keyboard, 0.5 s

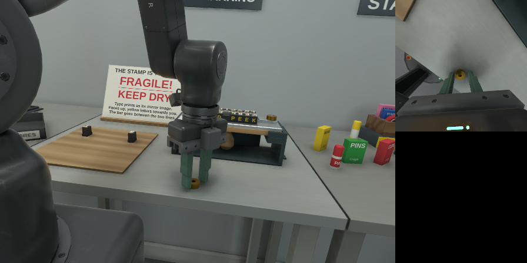R 10 240 438, 0 100 0, 77 0 64, 33. Base. Camera 251, 2 31 95, 100 -6 0

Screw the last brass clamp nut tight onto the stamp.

> f3 x16
